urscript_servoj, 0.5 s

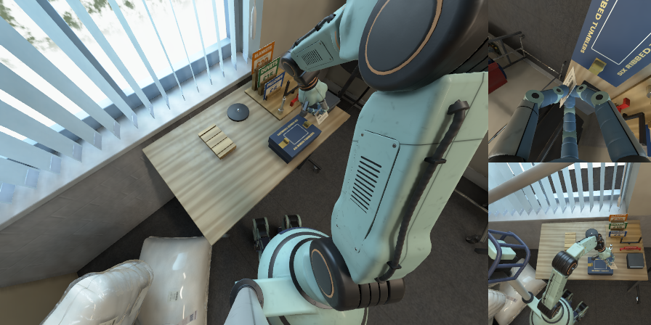R joints -2 23 100 -42 59 -1, 469 -123 193, -3 -57 -82, 87 39 -31, 0, tips 0 -10 146, 6 3 147, -6 3 146. Torso joints 226. Base. Camera 35 206 690, 42 -3 -91, -7 -100 0
servoj([-0.0406, 0.3927, 1.7477, -0.7288, 1.0333, -0.0226])
rq_move(255)
set_thumb([0.000, -0.010, 0.146])
set_index([0.006, 0.003, 0.147])
set_middle([-0.006, 0.003, 0.146])
set_torso([0.226])
set_base([0.000, 0.000, 0.0000])

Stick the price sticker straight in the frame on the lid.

servoj([-0.2644, 0.3137, 2.0935, -1.2615, 0.9992, -0.2895])
set_thumb([0.000, -0.005, 0.144])
set_index([-0.002, -0.001, 0.142])
set_middle([0.000, 0.000, 0.143])
set_base([0.000, 0.000, -0.0002])
